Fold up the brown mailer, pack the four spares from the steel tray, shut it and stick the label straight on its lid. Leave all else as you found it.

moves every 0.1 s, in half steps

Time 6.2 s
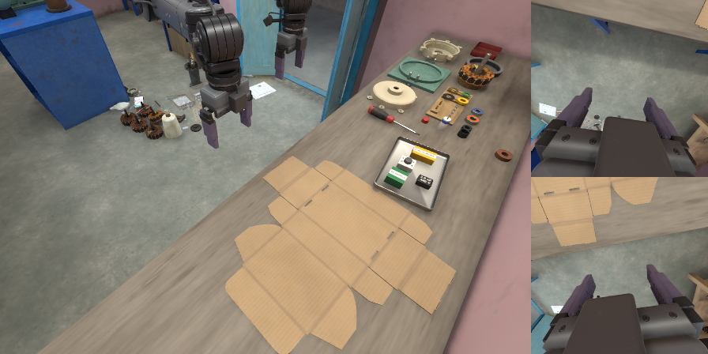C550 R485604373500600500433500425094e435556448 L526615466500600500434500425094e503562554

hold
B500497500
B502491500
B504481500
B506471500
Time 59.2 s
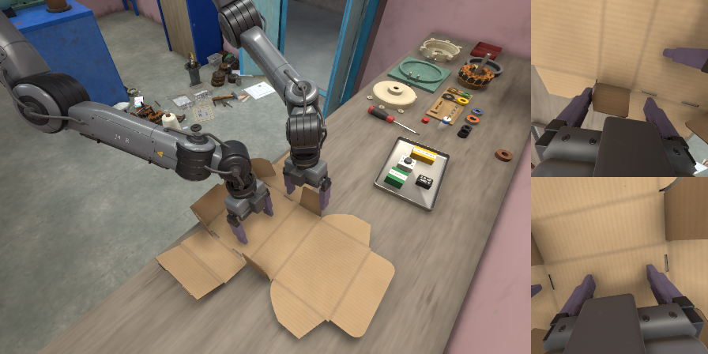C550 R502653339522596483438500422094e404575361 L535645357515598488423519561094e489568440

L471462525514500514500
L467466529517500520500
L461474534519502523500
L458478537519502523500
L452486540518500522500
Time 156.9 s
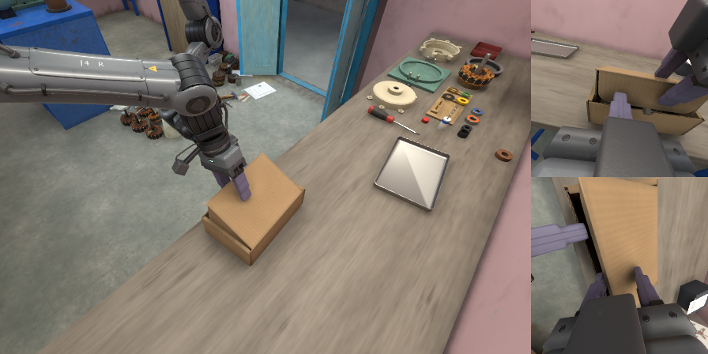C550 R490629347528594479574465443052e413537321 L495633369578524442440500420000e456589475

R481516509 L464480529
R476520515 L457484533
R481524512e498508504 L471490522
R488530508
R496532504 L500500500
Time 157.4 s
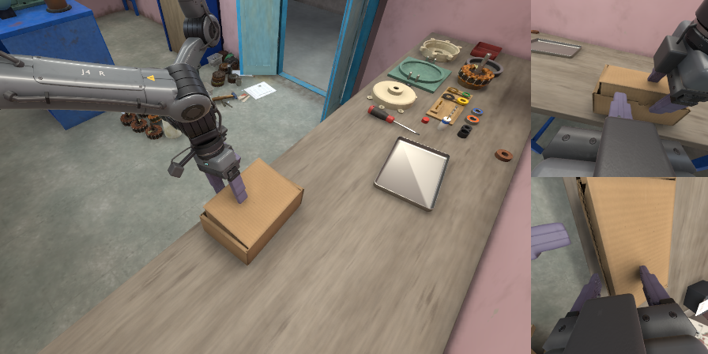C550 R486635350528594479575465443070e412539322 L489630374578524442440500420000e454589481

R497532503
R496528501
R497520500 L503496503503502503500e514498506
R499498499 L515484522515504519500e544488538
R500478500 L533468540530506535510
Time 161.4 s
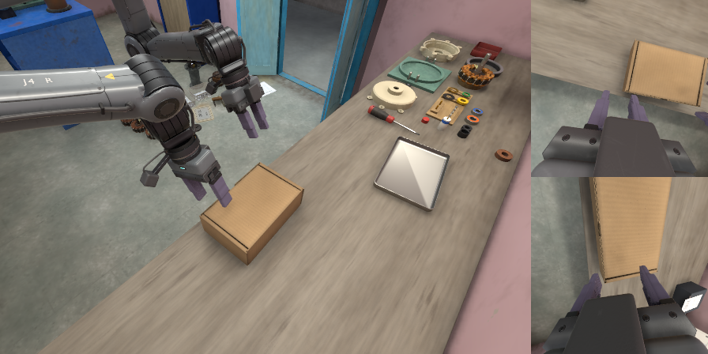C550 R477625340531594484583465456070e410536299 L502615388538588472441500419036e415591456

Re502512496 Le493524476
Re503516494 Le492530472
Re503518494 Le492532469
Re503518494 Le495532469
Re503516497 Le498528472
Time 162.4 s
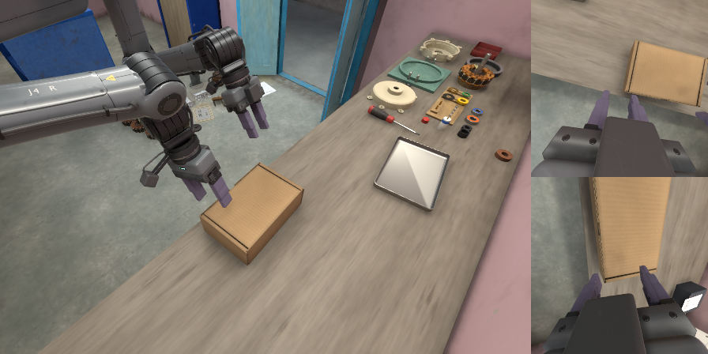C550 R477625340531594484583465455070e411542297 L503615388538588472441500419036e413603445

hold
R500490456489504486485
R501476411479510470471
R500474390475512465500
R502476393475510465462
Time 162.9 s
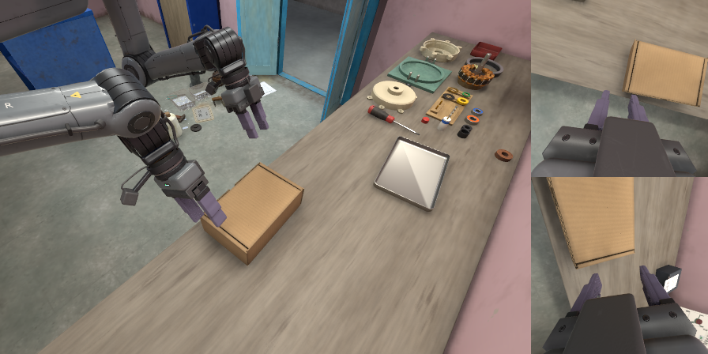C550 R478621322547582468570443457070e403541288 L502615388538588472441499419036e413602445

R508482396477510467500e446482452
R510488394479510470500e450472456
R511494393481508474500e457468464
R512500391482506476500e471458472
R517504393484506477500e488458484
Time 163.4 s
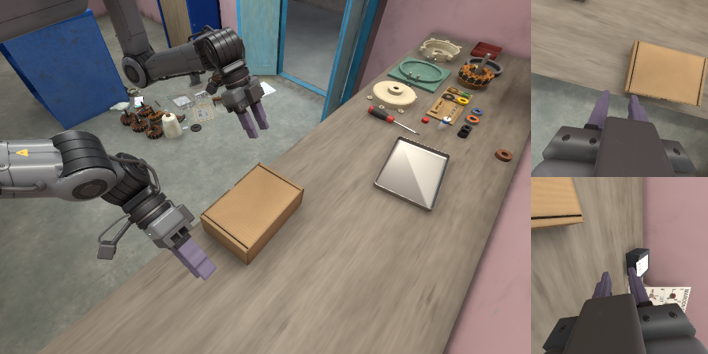C550 R481619292563560450549420465032e391533278 L502615388538588472441500419036e413603445

R519504393484506477500
R519506393485506478500e496488496
R518508394485506478500e489514497
R517510393485506478500e486532500
R516510401486504480500e493544504
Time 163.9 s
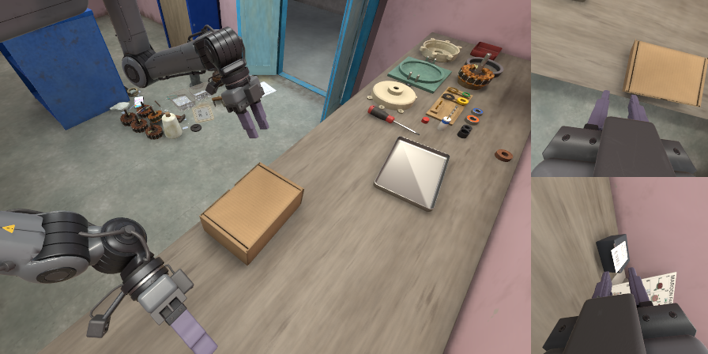C550 R486621263569538439529408475032e389533277 L503615388538588472441500419036e413602445

R516516438492502488500e493544507 L500500500
R512522478e496540507
R507516499e500524506
R501508501e500510503
hold
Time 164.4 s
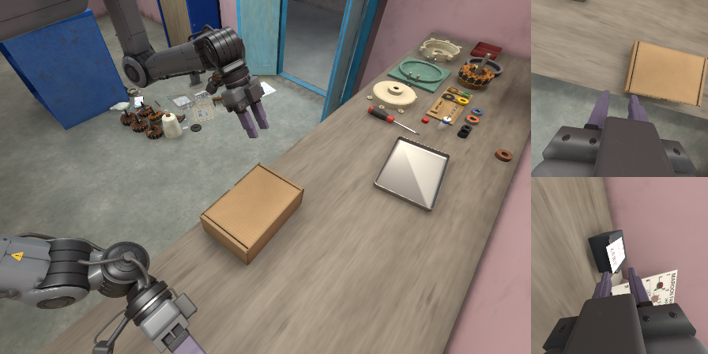C550 R488624257570535438526406477032e388541278 L503615388538588472441500419036e413602445

hold
hold
hold
R501500501
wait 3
R519522485494500494500e512536519
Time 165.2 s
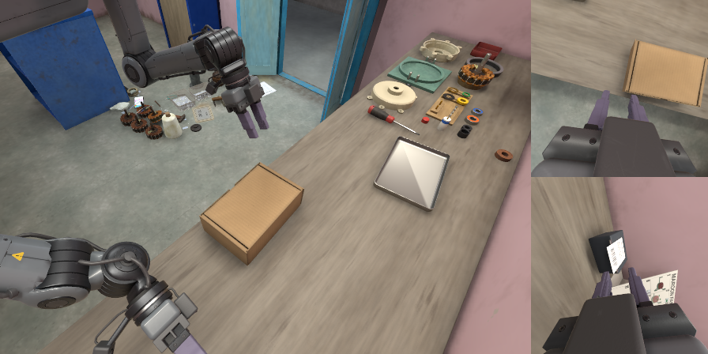C550 R489624257570534438525406478032e388541278 L502615388538588472441500419036e413602445

R536546468490500490500e523574542
R540556467490500487500e528588559
R539550466490500487500
R533532471492500491500
R529510475496500496482
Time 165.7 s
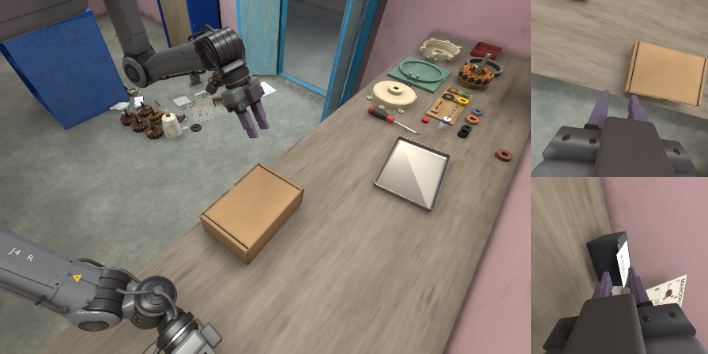C550 R499636248573522435517402486032e395561293 L503615388538588472441500419036e413603445

R526502475
R525502477499500499500
R516502488
hold
hold
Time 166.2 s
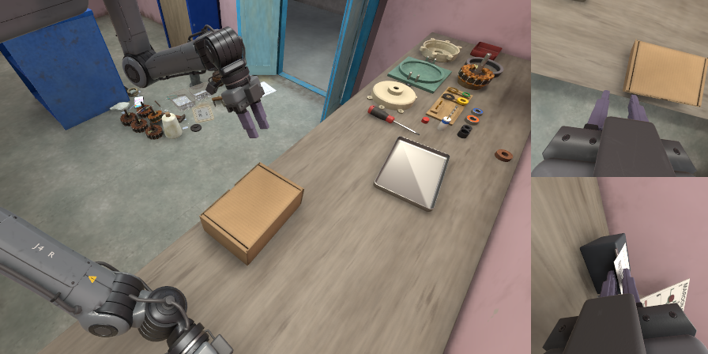C550 R503637244573521435516402486014e399565300 L503615388538588472441500419036e413603445

R499500499500500500486
hold
R500500500
hold
hold
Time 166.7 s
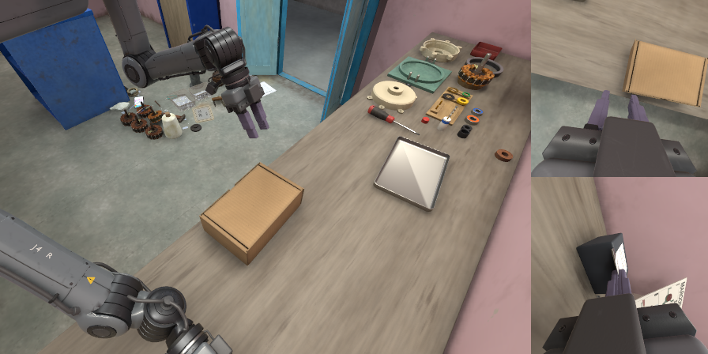C550 R503635244573519435514402487000e399565300 L503615388538588472441500419036e413603445

hold
R497498503
R493482507
R478460521503500503500
R462450536
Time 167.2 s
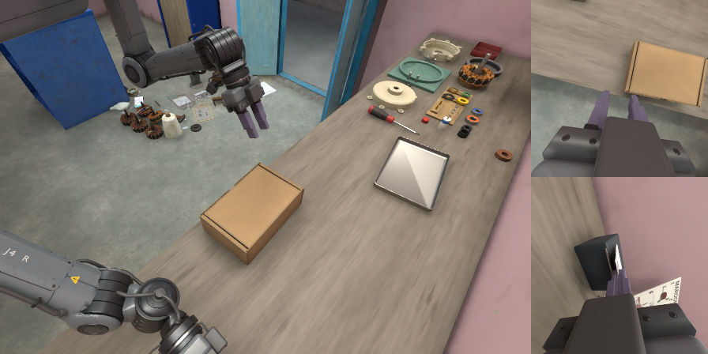C550 R500630247573521435516402486000e396559292 L503615388538588472441500419036e413603445

R458442543503500503500
R461446554503500503500
R470456573503498503500
R479470591
R492484604
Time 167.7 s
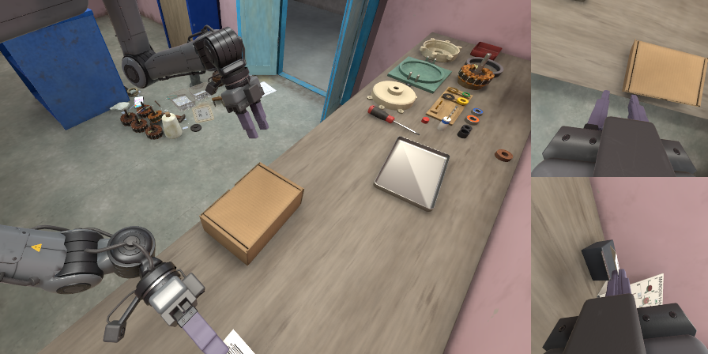C550 R491618266573525436518403484000e388546280 L502615388538588472441500419036e413603445

R500496613500498500500
R504500615
R504502612500498500500
R506502613
R504500615500498500500
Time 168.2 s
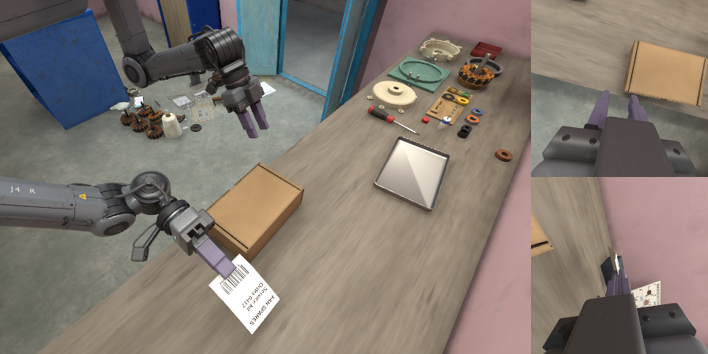C550 R492618298574525438519403484000e400547289 L502615388538588472441500419036e413603445

R503500613
R504500612500498500500
R504500612
R504500612
R504500612501498501500
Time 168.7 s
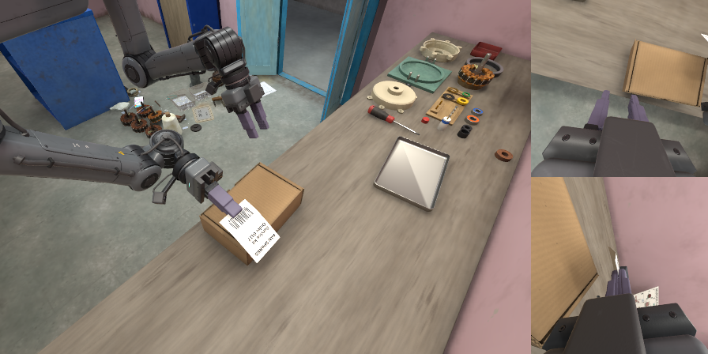C550 R493618329575525439519403484000e415549306 L503615388538588472441500419036e413603445

R504500612
R502500612
R503500605500498500500
R501500565
R500502520
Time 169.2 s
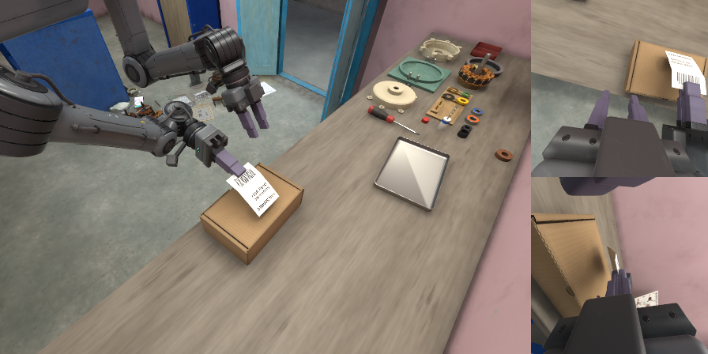C550 R493618353576526440520403484000e422553323 L503615388538588472441500419036e413603445

R500500497
hold
hold
hold
hold
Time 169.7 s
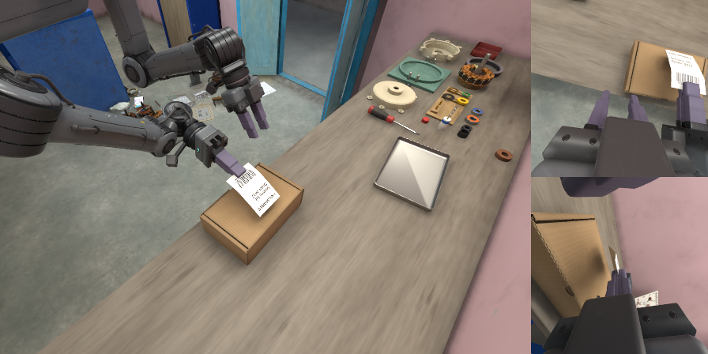C550 R493618353576526440520403484000e422553323 L503615388538588472441500419036e413603445

R501500499
R501500499
hold
hold
R503514497 L508506451506506506500
R506530494 L516514401511514512500
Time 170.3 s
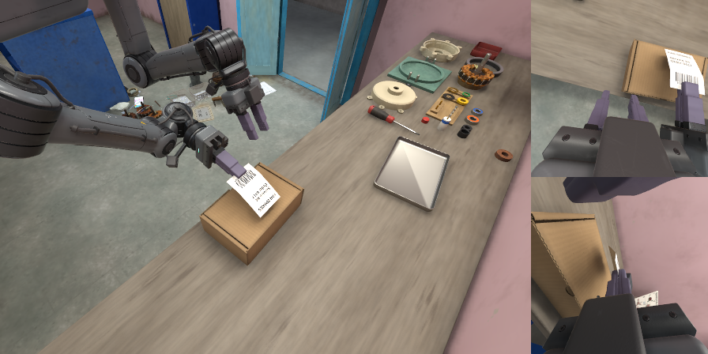C550 R493619353576526440520403484000e421554323 L503616384536589473440500420036e417602444

R509532492 L523514382512516513500
R504530496 L520514384512516513500
R496532504 L515514389512516513500
R493528507 L515516389512516513500
R494524506 L517520390511516512500
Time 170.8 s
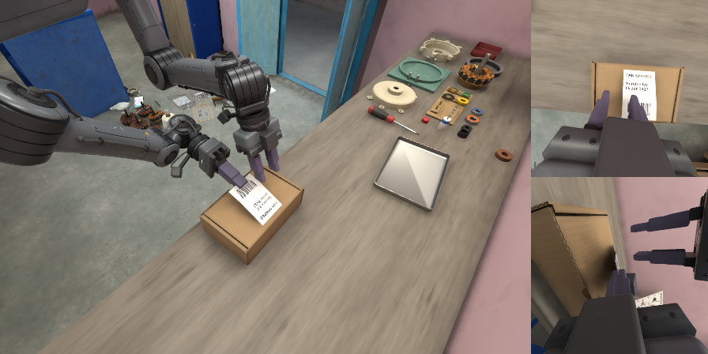C550 R494628352576526440520403484000e419560326 L509620353520596480428501430036e439591426

R496522504 L515528400510516510500
R494522506 L509546437507510507500
R491520505 L502558476
R494514506 L499556499
L499542501
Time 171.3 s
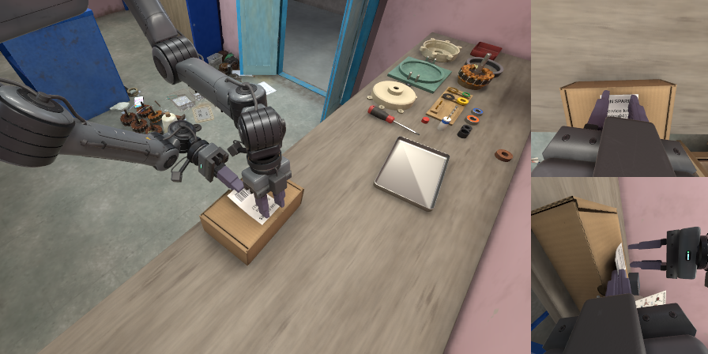C550 R492633354576526440520403484000e417564329 L511632338514598485423501436036e449582417

L500528497
L500520497499500501500
L500514500
hold
hold
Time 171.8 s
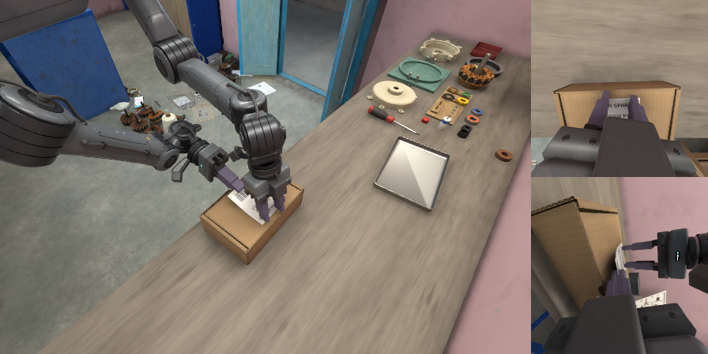C550 R492633353576526440520403484000e417564329 L511635338513598484423500436036e450582417

R499496501500500500514
R499490501
hold
R494498503
R478496518
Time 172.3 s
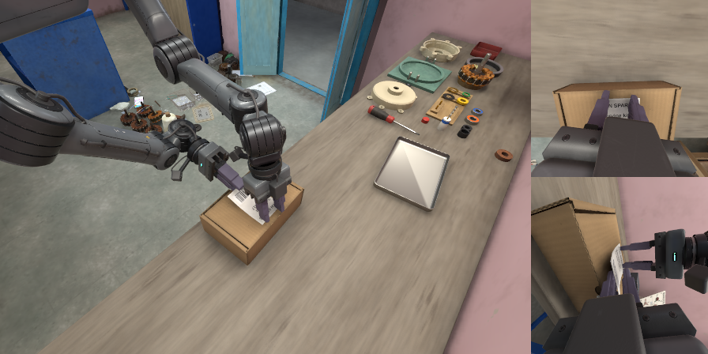C550 R492632353576526440520403484014e418563328 L511635338513598484423500436036e450582417

R463492530
R448482541
R437474541500500503500e520466503 L496510504
R425466517503500506500e512460469 L486496511
R413462487506502506500e503458442 L471484522
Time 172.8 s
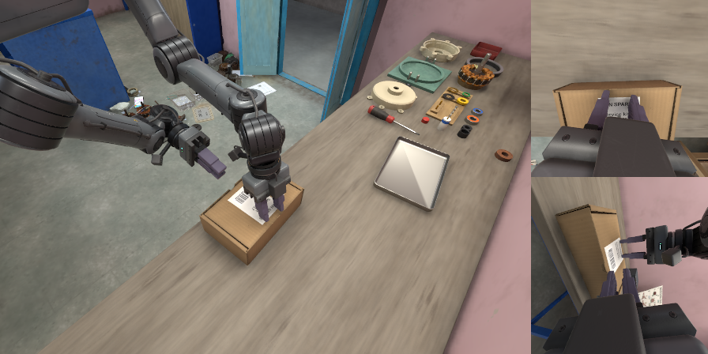C550 R477626362576528441522404483014e422555328 L510635339513598484423500436036e448583418

R404462472507502507500e493462432 L463490527
R413462473505500509500e485472435 L463510527
R448476483503500506500e487486457 L477522519
R483492494 L490516510
L487490515
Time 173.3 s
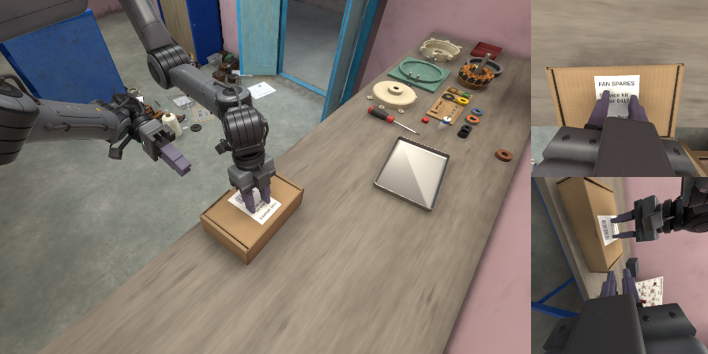C550 R460619357574534442527406479014e420549315 L503636344514598484423500436036e442589424

L471474528
L460488530
L461516529
R500500500 L477526519
L493524507
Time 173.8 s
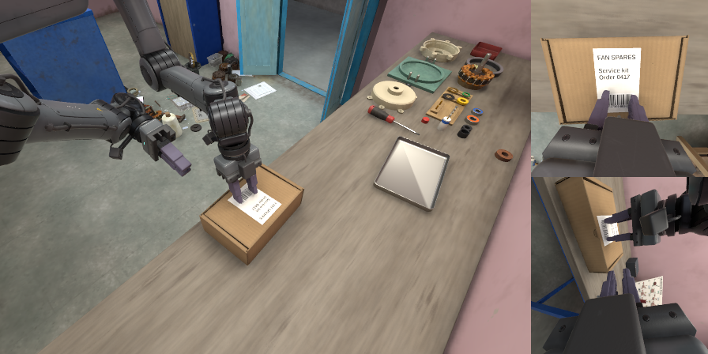C550 R460619357574534442527406479014e420549315 L494636351513598484423500436036e433595429

hold
hold
hold
R497498497500500500513 L500472500
R492496494500500500526e495500489 L503434506499500499509
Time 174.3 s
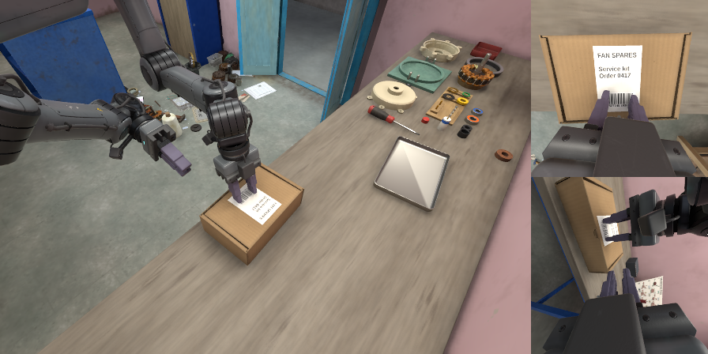C550 R460619357574534442527406479014e420549315 L494634352513598485423500436036e433595428

R490496490e492500486 L515422524496500496500
R492496491500500500540e493500487 L526438547492498494521
R492496494e493500487 L537462567490496493500
R492496494500500500540e493500487 L543480577490496490520
R492496491500500500530e492500488 L545488579490496490500
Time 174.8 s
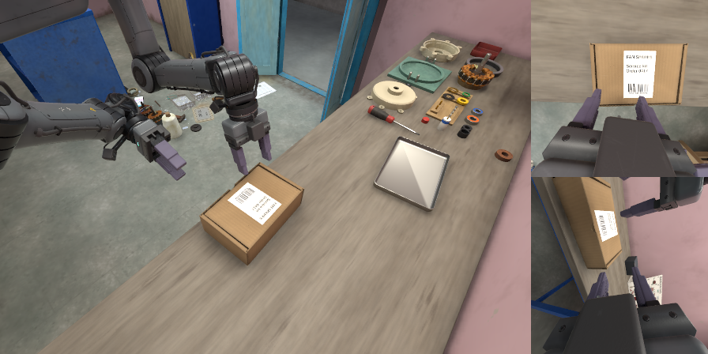C550 R457618354574534442527406479051e418549311 L502620365520595478425500434070e427597430

R492498494e495500491 L542488573490496490500
R494500497 L527492546
R499500499 Le494506514
L501500499500500500500e500506520
Le499508525
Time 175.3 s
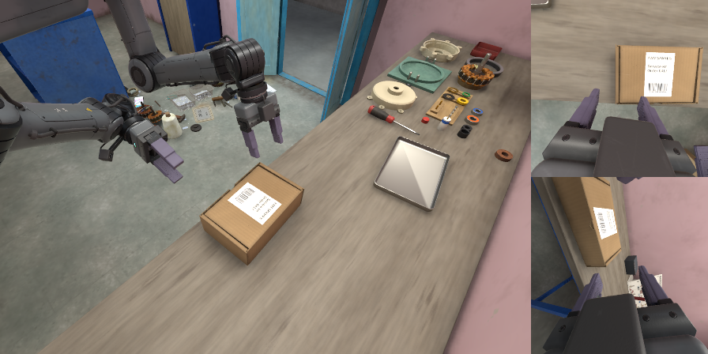C550 R456617353574534442527406479067e417549310 L508618375524593473426500433070e423599433

R500500500
Le502504517
R501500499500500500514 L501498501499500499512
R497500497 L516496529496498496500
R493498496e493502490 L533492557492496491500
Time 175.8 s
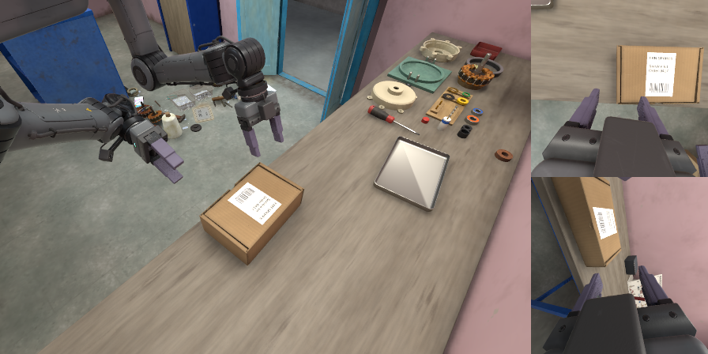C550 R456617353574534442527406479067e417549310 L509618378526593472426500433070e423600437

R494496497 L527494549e484504504
L511498520497500497500e497502508
Le505502511
hold
R499500499500500500513 L505498511499498499512e504502507
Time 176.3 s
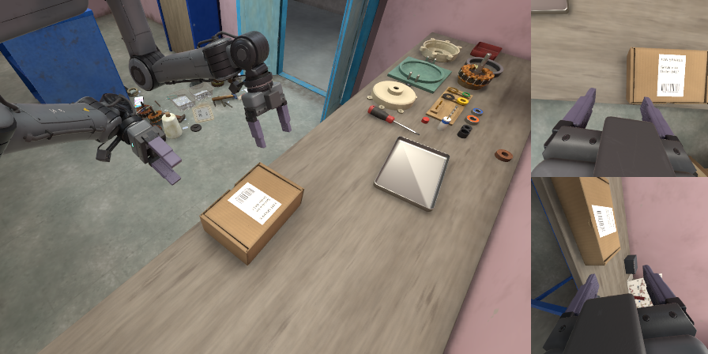C550 R455617352574534442527406479081e416549309 L513617384529591469427500432082e421600438

R496498496 L523492542494498494500
R494498494e493502490 L533490557493498493500
L520496539
R497500497
hold
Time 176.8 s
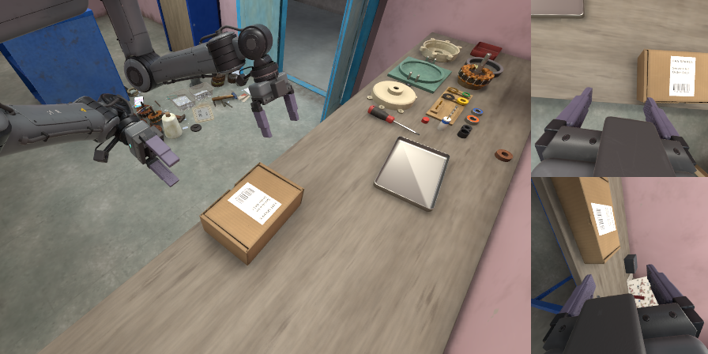C550 R454616352574534442527406479094e416549307 L517615393532588466428500431094e419600435

R500500500
hold
hold
hold
hold
